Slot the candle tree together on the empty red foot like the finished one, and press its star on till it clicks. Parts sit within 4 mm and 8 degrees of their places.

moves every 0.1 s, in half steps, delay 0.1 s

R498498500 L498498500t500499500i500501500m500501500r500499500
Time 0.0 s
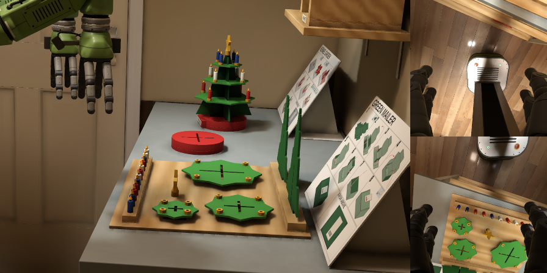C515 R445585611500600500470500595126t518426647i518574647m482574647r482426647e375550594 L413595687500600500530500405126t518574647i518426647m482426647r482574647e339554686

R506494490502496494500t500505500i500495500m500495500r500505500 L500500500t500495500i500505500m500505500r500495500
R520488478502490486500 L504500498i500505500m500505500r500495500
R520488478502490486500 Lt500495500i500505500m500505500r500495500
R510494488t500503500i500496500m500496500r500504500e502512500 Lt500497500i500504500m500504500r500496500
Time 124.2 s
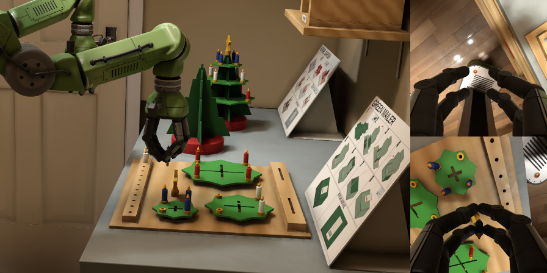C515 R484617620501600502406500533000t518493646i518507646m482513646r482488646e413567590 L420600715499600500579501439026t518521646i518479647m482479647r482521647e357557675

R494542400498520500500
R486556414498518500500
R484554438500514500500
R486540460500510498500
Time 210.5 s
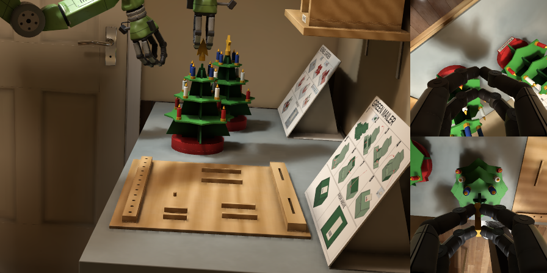C515 R502571751500600500508500400001t519491643i518508643m482508644r482491644e446521698 L467590782539591515552465578000t518507646i518494646m482494646r482507646e374559747

hold
hold
hold
R496504494498500498500
R496512492
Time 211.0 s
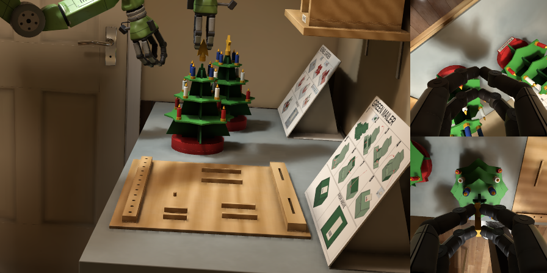C515 R502571750500600500508500400001t519491643i518508643m482508644r482491644e447521698 L467590782539591515552465578000t518507646i518494646m482494646r482507646e374559747

R498514492t500525485i500463474m500461470r500539471
R498512494
R498508496
hold
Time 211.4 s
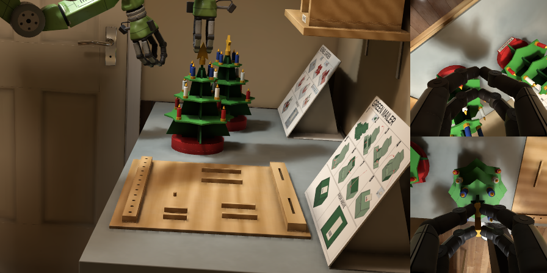C515 R502574749500600499508499400001t519491644i518508644m482508644r482491643e446523698 L467590782539591515552465578000t518507646i518494646m482494646r482507646e374559747

hold
Li500503499
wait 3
R496496496
hold
hold
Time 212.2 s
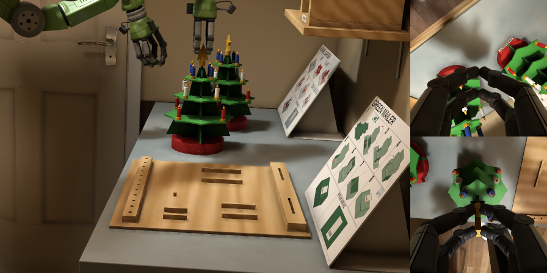C515 R502574749500600499508499400001t519491644i518508644m482508644r482491643e446524698 L467590782539591515552465578000t518507646i518494646m482494646r482507646e374559747

hold
R498504498
R498510498
R498514498
R498514498502498500500
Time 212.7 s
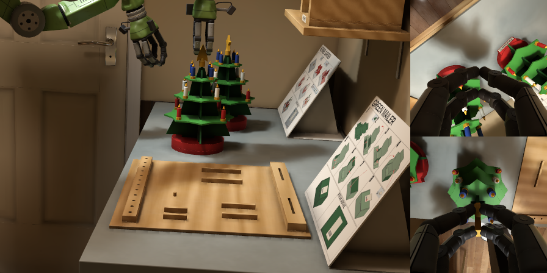C515 R502575749500600499508499400001t519491644i518508644m482508644r482491643e446524698 L467590782539591515552465578000t518507646i518494646m482494646r482507646e374559747

R498520498
R498528496
R498534494
R498538494t500526483i500463472m500462472r500538473
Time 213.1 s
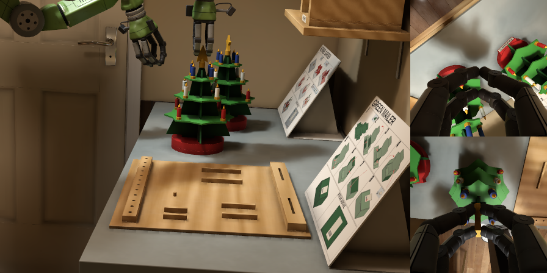C515 R502576750501600501508501400001t519491643i518508643m482508643r482491643e446525698 L466589781540591515552465578000t518507646i518494646m482494646r482507646e374558747

R498526496
R498514494
R498504494
R498498496
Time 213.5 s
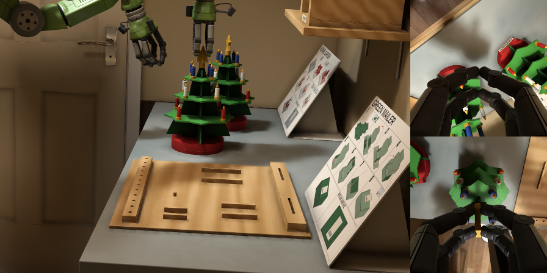C515 R502576750501600501508501400001t519491643i518508643m482508643r482491643e446525698 L466590781539591515552465578000t518507646i518494646m482494646r482507646e374559747

R496494496
R496490496
hold
hold
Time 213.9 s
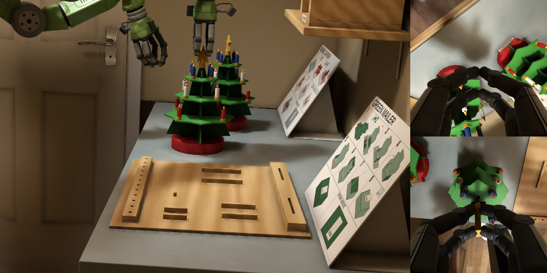C515 R502576750500600500508500400001t519491643i518508643m482508643r482491643e446524698 L467590782539591514552465578000t518507646i518494646m482494646r482507646e374559747

hold
hold
R498500496 Lt500497499
R498502496t500520489i500470481m500469480r500531481
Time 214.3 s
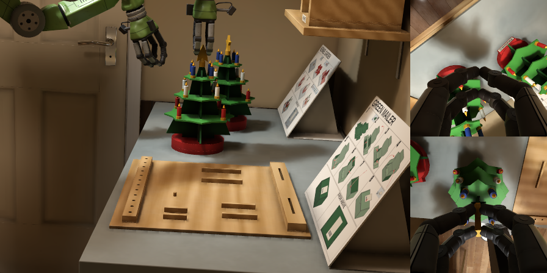C515 R502575750500600500508500400001t519491643i518508643m482508643r482491643e446524698 L467590782539591515552465578000t518507646i518494646m482494646r482507646e374559746

Rt500507497i500489495m500488495r500512495 Lt500500499i500501499m500501499r500499499
Rt500499500i500500501m500500501r500500501 Lt500504500i500496500m500496500r500504500
Rt500499500i500501500m500501500r500499500 Lt500506500i500492500m500492500r500507501
Rt500499499 Lt500505501m500493501r500507501
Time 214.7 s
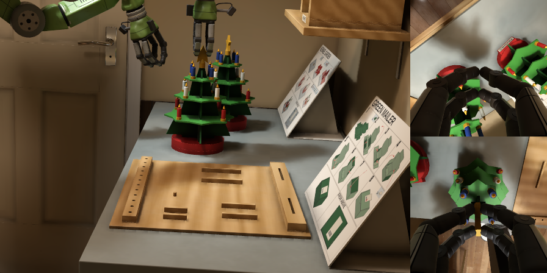C515 R502575750500600500508500400005t519489644i518509645m482509645r482489645e446525697 L467590782539591515552465578001t518509646i518493646m482492646r482508645e374558746

hold
R498498498t500499499i500500499m500500499r500500499 Lt500504500i500495500m500495500r500505500
R498484498t500499500i500502499m500502499r500499499 Lt500503500m500497500r500503500
R496466496t500498500r500498499 Lt500503500i500497500m500497500r500503500
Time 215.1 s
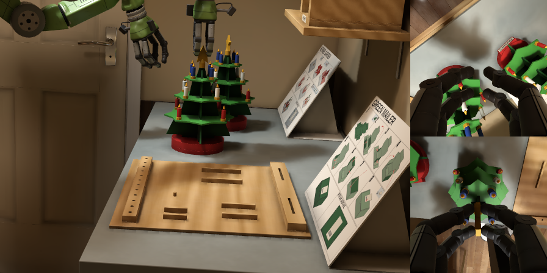C515 R502575750500600500508500400007t519487643i518510644m482511644r482488644e446524698 L467590782539591515552465578013t518515646i518485646m482485646r482515646e374559747

R494452496t500494502i500508501m500509501r500493501 Lt500504500i500496500m500496500r500504500
R492450492i500508502m500508502r500493502
R486458486t500491502i500512502m500511502r500490502 Lt500505500i500495500m500495500r500504500
R478470478t500495502i500507502m500506502r500494502 Lt500503500i500497500m500497500
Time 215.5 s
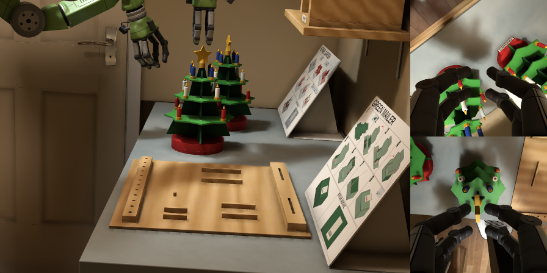C515 R502565749501600500508500400020t519482645i518517645m482518645r482482645e446520698 L467590782539591515552465578021t518519646i518481646m482481646r482519646e374559746

R470480472t500491501i500509501m500509501r500491501 Lt500505500i500494500m500495500r500505500
R468484468t500496501i500504501m500505501r500496501 Lt500503500i500497500m500497500r500503500
R468488470t500493500i500507500m500507500r500493500 Lt500506500i500494500m500494500r500507500
R472490474
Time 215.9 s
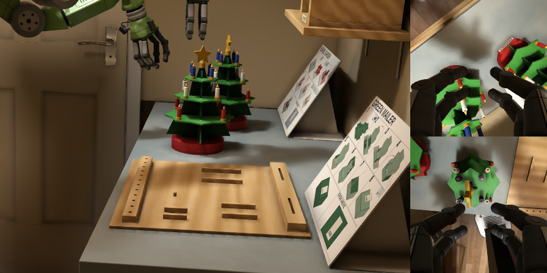C515 R496561744501600500508500400036t519474647i518526646m482526647r482474646e441520693 L467590782539591514552465578031t518524647i518476646m482476646r482523646e374559747

R484494484i500504500r500496500
Rm500502500
hold
hold
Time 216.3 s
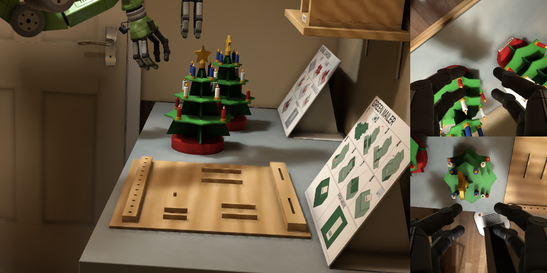C515 R493561741501600500508500400045t519470646i518530646m482530646r482470646e439521691 L467590781539591515552465578039t518528647i518473646m482473646r482528646e374559747

hold
hold
hold
R496498496
hold
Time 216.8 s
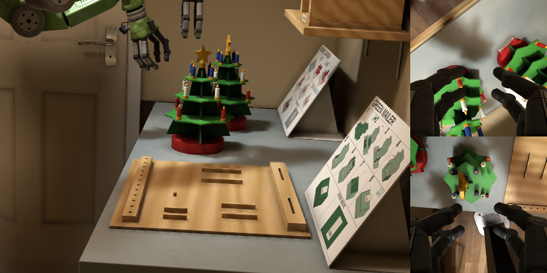C515 R493561741500600500508500400045t519470646i518530646m482530646r482470646e439521691 L467590782539591515552465578039t518528647i518473646m482472646r482528646e374559747

R498498498
hold
hold
hold
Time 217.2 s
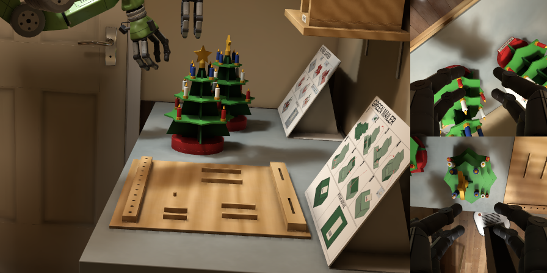C515 R493560741500600500508500400045t519470646i518530646m482530646r482470646e439521691 L467590782539591515552465578039t518528647i518473646m482472646r482528646e374559747

hold
hold
hold
hold
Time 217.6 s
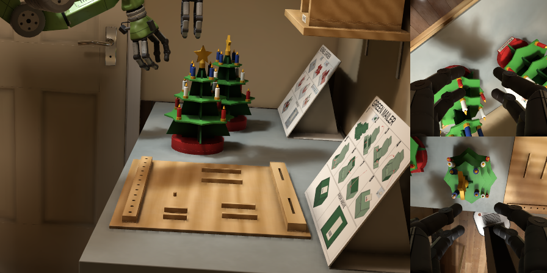C515 R493560741500600500508500400045t519470646i518530646m482530646r482470646e439521691 L467590782539591515552465578039t518528647i518473646m482472646r482528646e374559747

done
